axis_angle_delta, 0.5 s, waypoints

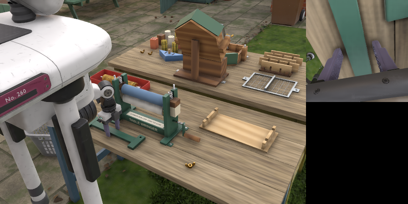R 565 187 797, 0 0 -100, 100 -5 0, 56. Base. Camera -217 -623 1636, 69 49 -53, 55 -83 -6

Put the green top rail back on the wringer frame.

position: 0.0 -0.1 -0.2; gripper: 1.6
base: 0.0 0.0 0.0
